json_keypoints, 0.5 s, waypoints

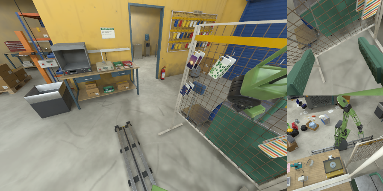R 533 -164 395, 48 -54 -69, -84 -50 -19, 79. Base. Head 18 34. Camera 24 222 741, 78 26 -56, 31 -95 0
{"arm": {"points": [475.0, -98.8, 477.2, 574.3, -139.3, 404.1, 491.4, -189.1, 385.4]}, "base": [0.0, 0.0, 0.000], "head": [0.318, 0.600]}

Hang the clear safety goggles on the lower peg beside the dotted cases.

{"arm": {"points": [447.3, -83.8, 454.6, 540.1, -120.0, 371.6, 452.3, -158.4, 348.6]}, "base": [-0.1, -0.1, 0.000], "head": [0.321, 0.598]}
